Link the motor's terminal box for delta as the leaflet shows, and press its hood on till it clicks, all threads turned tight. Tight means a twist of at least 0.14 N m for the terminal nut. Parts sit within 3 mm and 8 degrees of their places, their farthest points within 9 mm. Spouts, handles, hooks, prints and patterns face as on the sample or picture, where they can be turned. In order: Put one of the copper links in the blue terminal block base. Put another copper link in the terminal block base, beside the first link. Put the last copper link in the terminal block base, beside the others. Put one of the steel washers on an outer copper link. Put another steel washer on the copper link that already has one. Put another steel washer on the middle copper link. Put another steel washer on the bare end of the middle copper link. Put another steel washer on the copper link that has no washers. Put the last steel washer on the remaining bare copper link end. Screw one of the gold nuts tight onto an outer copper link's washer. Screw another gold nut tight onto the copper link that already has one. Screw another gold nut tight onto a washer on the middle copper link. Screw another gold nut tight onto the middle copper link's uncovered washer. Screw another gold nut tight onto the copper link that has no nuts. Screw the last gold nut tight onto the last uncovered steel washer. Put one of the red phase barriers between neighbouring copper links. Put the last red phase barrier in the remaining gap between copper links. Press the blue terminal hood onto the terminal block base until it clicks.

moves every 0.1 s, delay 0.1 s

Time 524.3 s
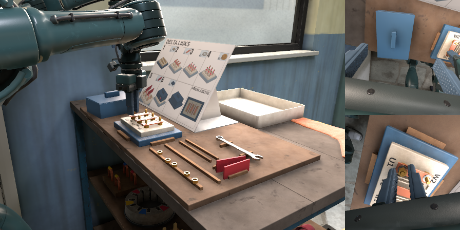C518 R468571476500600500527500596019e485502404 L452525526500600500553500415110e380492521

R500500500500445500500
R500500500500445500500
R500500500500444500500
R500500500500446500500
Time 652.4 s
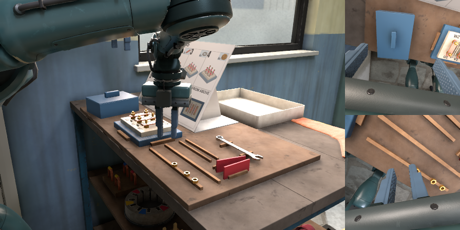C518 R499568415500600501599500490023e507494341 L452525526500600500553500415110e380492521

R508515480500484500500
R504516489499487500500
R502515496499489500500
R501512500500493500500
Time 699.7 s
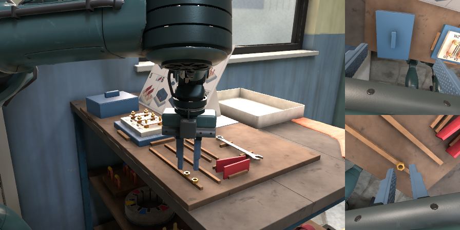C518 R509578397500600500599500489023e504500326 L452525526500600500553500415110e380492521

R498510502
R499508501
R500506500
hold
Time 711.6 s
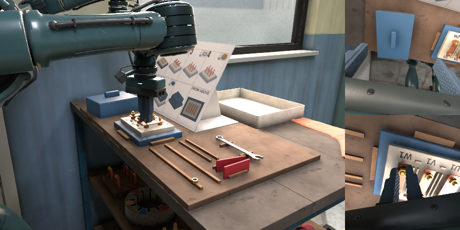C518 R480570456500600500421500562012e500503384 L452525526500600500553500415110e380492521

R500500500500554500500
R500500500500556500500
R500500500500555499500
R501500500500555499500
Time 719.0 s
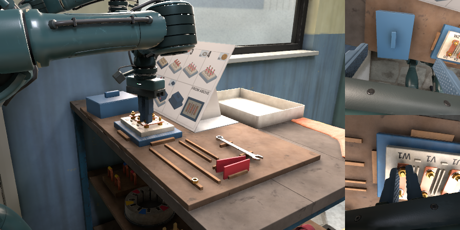C518 R480571456500600500433500574012e500503384 L452525526500600500553500415110e380492521

R501500500500555500500e499494501
R501500500500555500500
R501500500500556500500
R501500500500556500500
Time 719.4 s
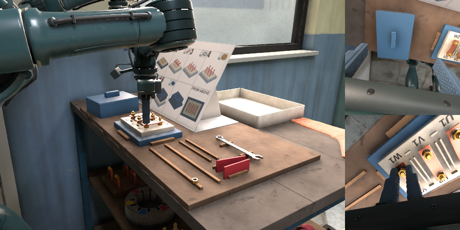C518 R480571456500600500507500600012e499501385 L451525526500600500553500415110e380492521

R501500500500555500500
R501500499499556500500
R501500499499556500500
R501500499500556500500e499494501
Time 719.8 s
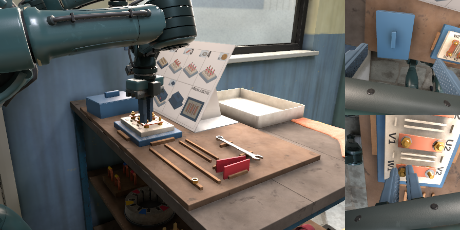C518 R480571456500600500576500565012e499500385 L452525526500600500553500415110e380492521

R501500499500556500500
R501500499500555500500
R501500499499555500500
R500500499499556500500
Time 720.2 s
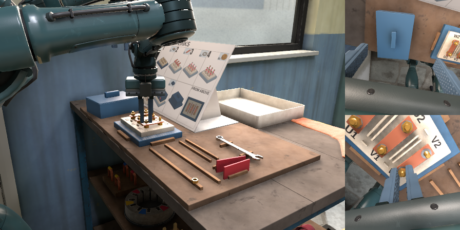C518 R480571456500600501599500489012e499498385 L452525526500600500553500415110e380492521

R500500499500555500500e498492502
R500500499500555500500
R500500499499556500500
R500500499499556500500
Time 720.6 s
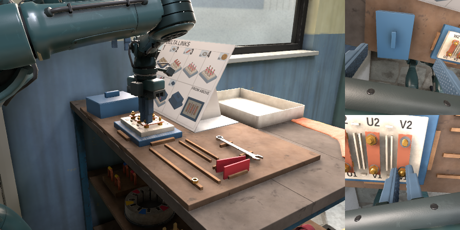C518 R480571456500600501561501421012e498495386 L452525526500600500553500415110e380492521

R500500499500556500500
R500500499500555500500
R500500499499555500500
R500500500499556500500e495490504
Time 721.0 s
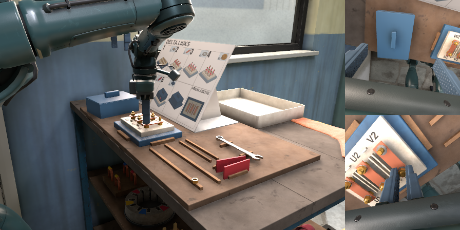C518 R480571456500600501486501401012e497493386 L452525526500600500553500415110e380492521

R500500500500554500500
R500500500500543500500
R501500500500532500510
R501500500500518500507
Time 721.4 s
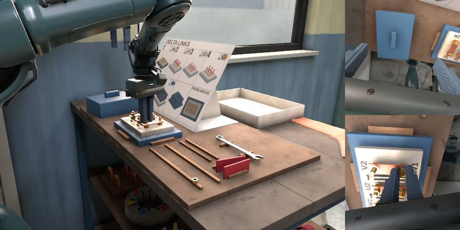C518 R480571456500600500429500429012e496490387 L452525526500600500553500415110e380492521

hold
hold
R500499500500498500500
R499500500500488500500
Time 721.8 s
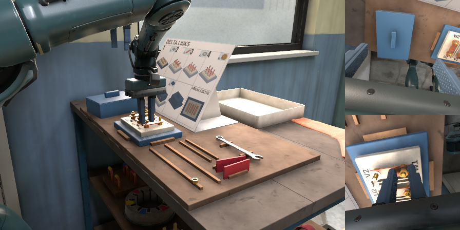C518 R481571456500600500419500441019e496489387 L452525526500600500553500415110e380492521

R500500500500476500500
R500500500500462500500
R500500500500451500500
R499501500500446500500
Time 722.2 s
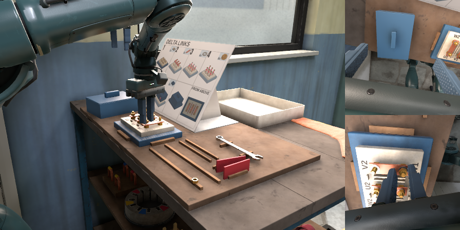C518 R481571456500600500450500414019e497492387 L452525526500600500553500415110e380492521

R500500500500445500500
R500500500500445500500
R500500500500445500500
R500500500500444500500
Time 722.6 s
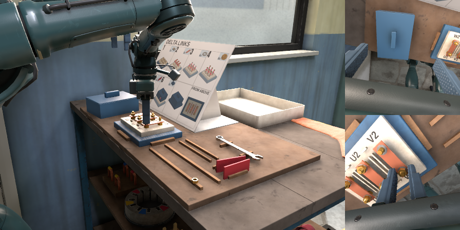C518 R480571456500600500527500404019e498495386 L452525526500600500553500415110e380492521

R500500500500444500500
R500500500500445500500e501503499
R500500500500445500500
R500501500500445500500
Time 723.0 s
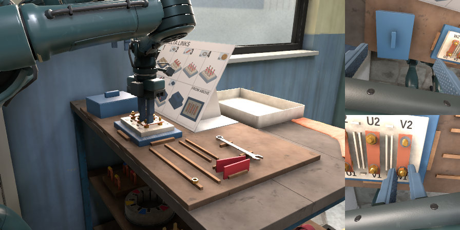C518 R481571456500600500588500453019e498497385 L452525526500600500553500415110e380492521

R500501500500445500500
R500500500500444500500
R500500500500444500500
R500500500500445500500
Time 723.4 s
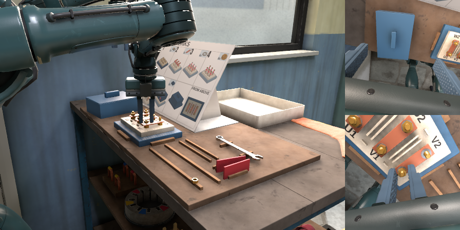C518 R481571456500600500595500531019e499500385 L452525526500600500553500415110e380492521

R500500500500445501500
R500500500500444501500e500500500
R500500500500444500500
R500500500500444500500
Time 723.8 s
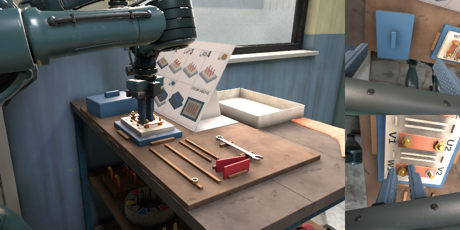C518 R481571456499600500544500590019e499501385 L452525526500600500553500415110e380492521

R500500500500444500500
R500500500500445500500
R499500500500445500500
R500500500500444500500
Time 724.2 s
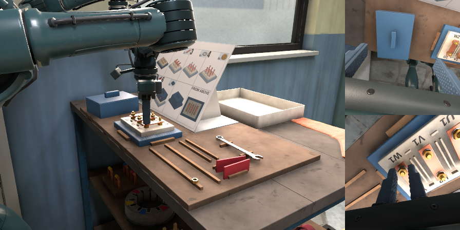C518 R480571456500600500466500594019e500503385 L452525526500600500553500415110e380492521

R500500500500446500500
R500500500500455500500
R500500500500467500500
R500500500500482500500
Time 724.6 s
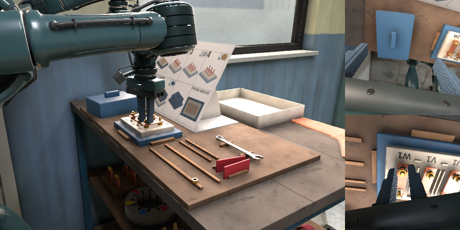C518 R481571456500600500413500549019e500504384 L452525526500600500553500415110e380492521

hold
hold
R500500500500500500489
hold
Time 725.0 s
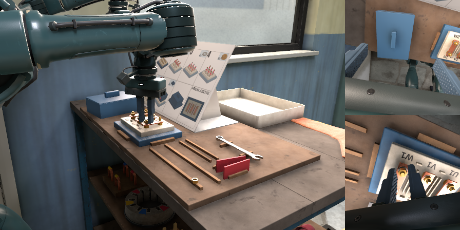C518 R481571456500600500409500540019e500504384 L452525526500600500553500415110e380492521

hold
hold
hold
R500500500500501500495
hold
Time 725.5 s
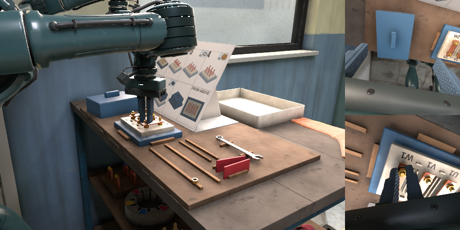C518 R480571456500600500409500541013e500504384 L452525526500600500553500415110e380492521

R500500500500500500504
hold
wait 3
R500500500500511500500
R500500500500524500500
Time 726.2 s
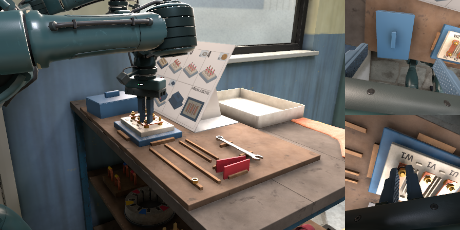C518 R480571456500600500411500546013e500504384 L452525526500600500553500415110e380492521

R500500500500538500500e499494501
R500500500500549500500
R500500500500555500500
R500500500500555500500
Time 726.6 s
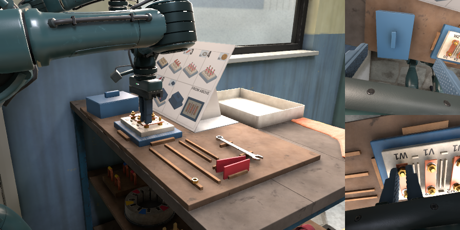C518 R480571456500600500458500591013e500502385 L452525526500600500553500415110e380492521

R500500500500555500500
R500500500500556500500
R500500500500555500500
R501500500500555500500
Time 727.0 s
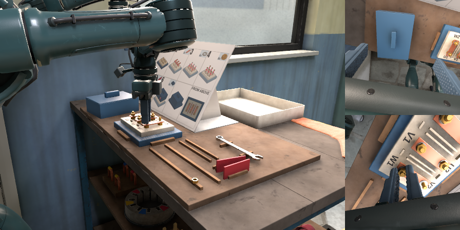C518 R480571456500600500536500593013e499501385 L452525526500600500553500415110e380492521

R501500500500555500500
R501500500500556500500e499493500
R500500499500556500500
R500500499500556500500
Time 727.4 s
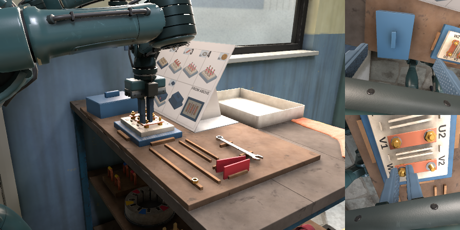C518 R480571456500600500592500539013e499499385 L452525526500600500553500415110e380492521

R500500499500555500500
R500500499500555500500
R500500499500556500500
R500500499500555500500
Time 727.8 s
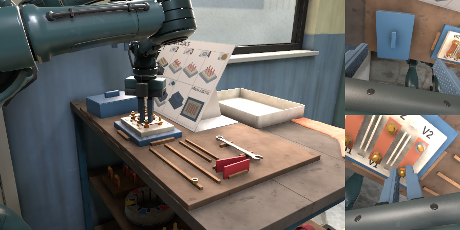C518 R480571456500600501592501460013e499498385 L452525526500600500553500415110e380492521

R500500499499555500500e497491503
R500500499499556500500
R500500499499556500500
R500500499499556500500
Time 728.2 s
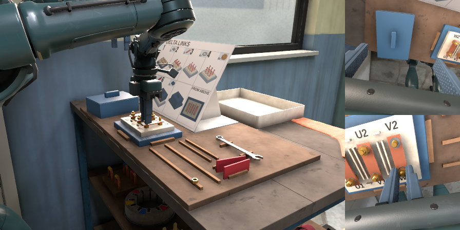C518 R480571456500600501536501407013e498495386 L452525526500600500553500415110e380492521

R500500499499556500500
R500500500499555500500
R501500500499555500500
R501500500499554500500
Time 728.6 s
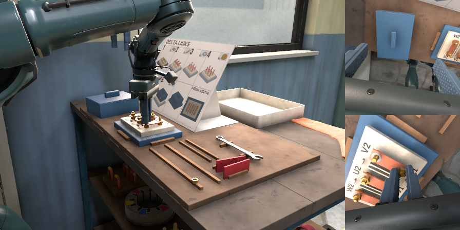C518 R480571456500600500457500410013e497492387 L452525526500600500553500415110e380492521

R501500500500544500500
R501500500500533500510
R501500500500518500507
hold
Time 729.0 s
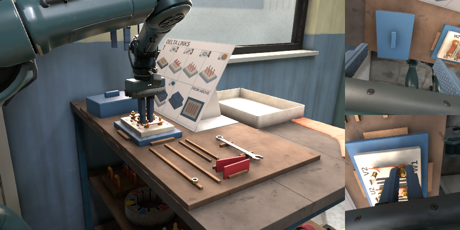C518 R481571456500600500420500440018e496491387 L452525526500600500553500415110e380492521

hold
R499500500500498500500
R499500500500489500500
R500500500500476500500
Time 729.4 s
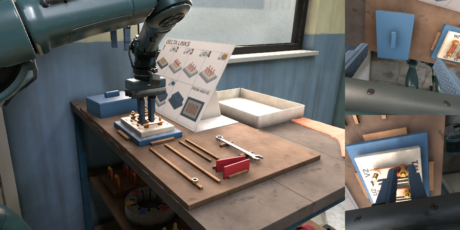C518 R480571456500600500423500436020e496491387 L452525526500600500553500415110e380492521

R500500500500462500500
R500500500500452500500
R500500500500446500500
R500500500500445500500
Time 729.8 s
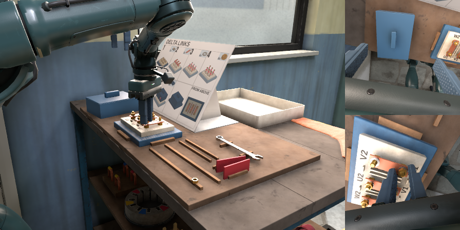C518 R481571456500600500477500403020e497494386 L452525526500600500553500415110e380492521

R500500500500444500500
R500500500500444500500
R500500500500445500500e501503499
R500500500500445500500
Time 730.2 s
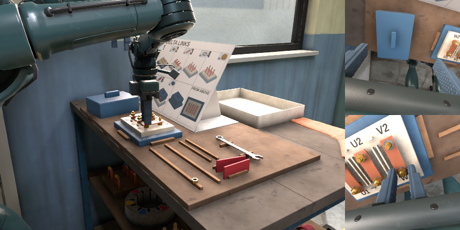C518 R481571456500600500554500416020e498496386 L452525526500600500553500415110e380492521

R500500500500444500500
R500500500500444500500
R500500500500444500500
R500500500500445500500
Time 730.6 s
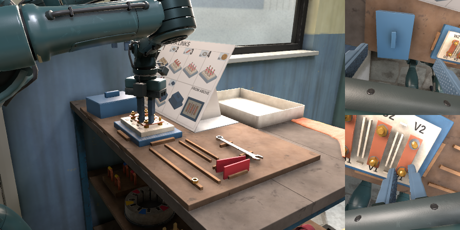C518 R481571456500600500598500481020e499498385 L452525526500600500553500415110e380492521

R500500500500444500500
R500501500500444500500
R499501500500445500500
R500500500500445500500e500500500
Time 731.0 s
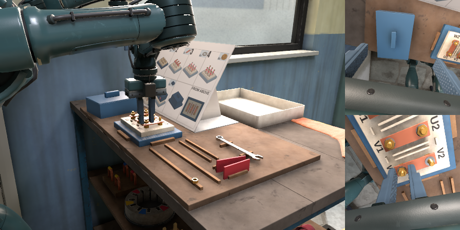C518 R481571456500600500581500558020e499501385 L452525526500600500553500415110e380492521

R500500500500445500500
R500500500500444500500
R500500500499445501500
R500500500499445500500
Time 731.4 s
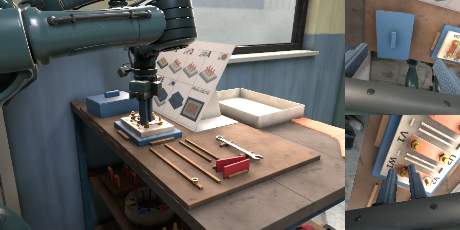C518 R481571456500600500515500599020e499502385 L452525526500600500553500415110e380492521

R499500500500445500500
R500500500500445500500
R501500500500444500500
R500500500500446500500
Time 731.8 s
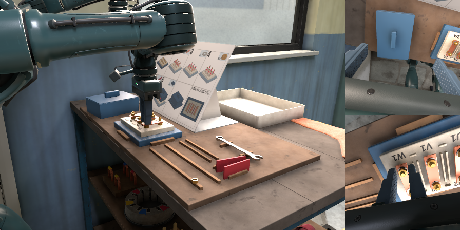C518 R481571456500600500448500585020e500503385 L452525526500600500553500415110e380492521

R499500500500455501500
R500500500500467500500
R500500500500483500500
R500500500500494500500
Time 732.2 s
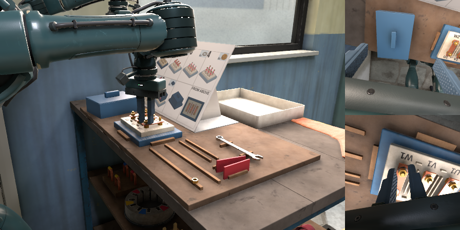C518 R481571456500600500409500543020e500504384 L452525526500600500553500415110e380492521

hold
R500500500500500500489
hold
hold
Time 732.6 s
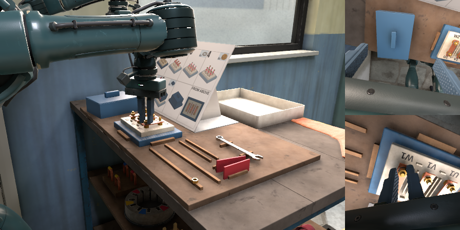C518 R480571456500600500408500540013e500504384 L452525526500600500553500415110e380492521

hold
hold
R500500500500500500495
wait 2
R500500500500512500500
R500500500500525500500e499495502
R500500500500538500500
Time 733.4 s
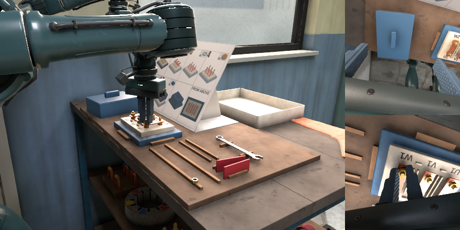C518 R480571456500600500417500555013e500504384 L452525526500600500553500415110e380492521

R500500500500549500500
R500500500500554500500
R500500500500555500500
R501500500500556500500
